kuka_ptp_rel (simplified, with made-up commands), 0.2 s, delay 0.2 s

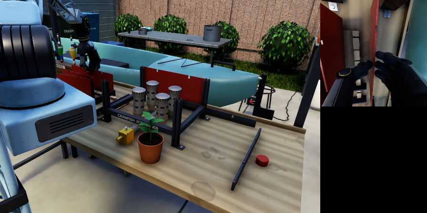R joints -71 60 -32 71 28 49 23, 596 678 138, 15 3 -99, 96 23 16, 3, tips 0 -14 176, 30 13 178, 0 12 179, -30 14 178. Torso joints 670. Base. Camera -96 -614 544, 65 63 -42, 71 -71 3

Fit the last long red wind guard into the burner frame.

GRIP(0.0)
SET_thumb({thumb_x 0.0, thumb_y 3.9, thumb_z -3.1})
SET_index({index_x 0.0, index_y 0.5, index_z -1.5})
SET_middle({middle_x 0.0, middle_y -2.0, middle_z -1.9})
SET_ring({ring_x 0.0, ring_y -2.0, ring_z -1.7})
